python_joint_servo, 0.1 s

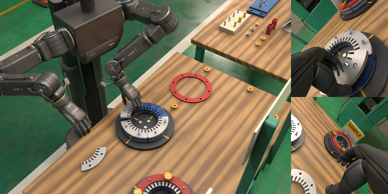R joints 117 88 -100 118 90 -69 14, 454 -359 238, 0 0 -100, 95 30 0, 54, tips 13 6 105, 18 72 106, 4 72 105, -11 73 102, -23 75 91. L joints 109 -3 -116 115 65 -80 131, 398 -76 83, 0 0 -100, -99 -12 0, 41, tips 13 -13 105, 17 -66 105, 3 -66 106, -11 -68 102, -23 -61 92. Torso joints 713. Base. Camera 1167 -691 1172, -51 47 -72, 69 73 -1
right.servo_j([2.046, 1.538, -1.742, 2.054, 1.577, -1.200, 0.242])
right.gripper.move(0.054)
right.move_thumb(0.013, 0.006, 0.105)
right.move_index(0.018, 0.072, 0.106)
right.move_middle(0.004, 0.072, 0.105)
right.move_ring(-0.011, 0.073, 0.102)
right.move_little(-0.023, 0.075, 0.091)
left.servo_j([1.906, -0.053, -2.024, 2.015, 1.136, -1.399, 2.287])
left.gripper.move(0.041)
left.move_thumb(0.013, -0.013, 0.105)
left.move_index(0.017, -0.066, 0.105)
left.move_middle(0.003, -0.066, 0.106)
left.move_ring(-0.011, -0.068, 0.102)
left.move_little(-0.023, -0.061, 0.092)
torso.move(0.713)
base.move(0.000, 0.000, 0.000)

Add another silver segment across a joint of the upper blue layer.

right.servo_j([2.046, 1.539, -1.742, 2.055, 1.577, -1.200, 0.242])
right.gripper.move(0.053)
right.move_index(0.018, 0.073, 0.106)
right.move_ring(-0.010, 0.073, 0.102)
right.move_little(-0.023, 0.074, 0.092)
left.servo_j([1.895, -0.058, -2.035, 2.013, 1.122, -1.398, 2.298])
left.gripper.move(0.026)
left.move_thumb(0.014, -0.040, 0.097)
left.move_index(0.017, -0.050, 0.102)
left.move_middle(0.004, -0.055, 0.103)
left.move_ring(-0.011, -0.066, 0.102)
left.move_little(-0.023, -0.062, 0.092)
